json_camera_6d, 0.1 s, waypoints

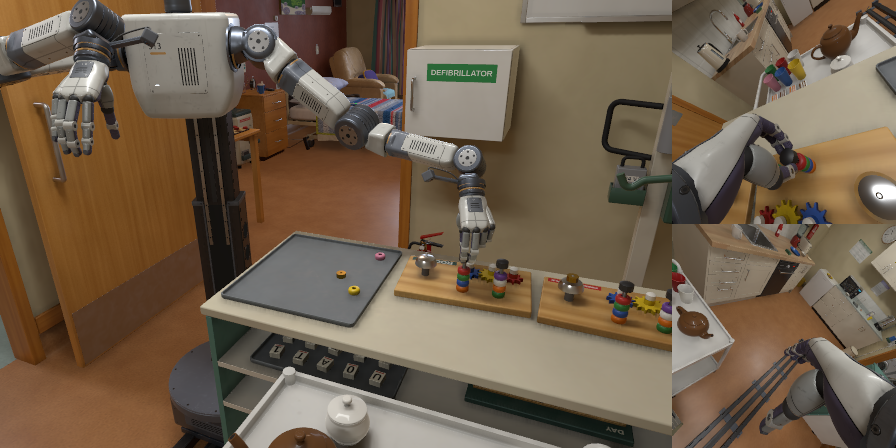R -425 -151 878, 2 92 39, -4 39 -92, 96, tips 15 -12 123, 21 106 124, 4 106 125, -13 107 122, -28 104 102. L 308 73 1154, 2 92 38, 4 -38 92, 20, tips 16 -29 125, 24 -64 125, 7 -64 125, -10 -43 56, -22 -42 51. Base. Camera 640, -2 -92 -39
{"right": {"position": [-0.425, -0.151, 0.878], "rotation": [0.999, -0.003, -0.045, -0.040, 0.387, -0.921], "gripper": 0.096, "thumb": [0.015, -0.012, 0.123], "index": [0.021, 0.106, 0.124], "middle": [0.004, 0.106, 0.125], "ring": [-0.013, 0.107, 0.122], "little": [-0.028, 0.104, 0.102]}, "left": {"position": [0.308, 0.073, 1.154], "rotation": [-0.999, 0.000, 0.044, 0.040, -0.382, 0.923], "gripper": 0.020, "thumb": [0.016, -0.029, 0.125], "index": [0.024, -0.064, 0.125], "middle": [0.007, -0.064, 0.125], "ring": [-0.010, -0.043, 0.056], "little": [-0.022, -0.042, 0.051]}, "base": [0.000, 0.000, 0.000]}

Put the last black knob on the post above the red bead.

{"right": {"position": [-0.425, -0.151, 0.878], "rotation": [0.999, -0.003, -0.045, -0.040, 0.387, -0.921], "gripper": 0.096, "thumb": [0.015, -0.012, 0.123], "index": [0.021, 0.106, 0.124], "middle": [0.004, 0.106, 0.125], "ring": [-0.013, 0.107, 0.122], "little": [-0.028, 0.104, 0.102]}, "left": {"position": [0.308, 0.072, 1.155], "rotation": [-0.999, 0.001, 0.040, 0.037, -0.380, 0.924], "gripper": 0.006, "thumb": [0.015, -0.039, 0.122], "index": [0.023, -0.058, 0.124], "middle": [0.006, -0.059, 0.123], "ring": [-0.010, -0.043, 0.056], "little": [-0.022, -0.041, 0.051]}, "base": [0.000, 0.000, 0.000]}
